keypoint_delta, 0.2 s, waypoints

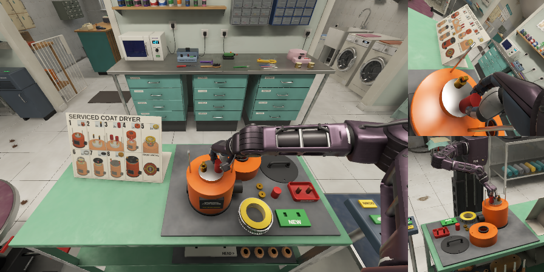R 50 442 358, 1 100 2, -58 -2 81, 21, tips 13 22 104, 20 55 105, 5 56 105, -9 36 47, -18 35 43. Base. Camera 655, 0 66 75, 100 0 0

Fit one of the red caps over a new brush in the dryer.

R501502500492499511509500488t502522493i498489497m500489496r500500500l500500500 B500500500
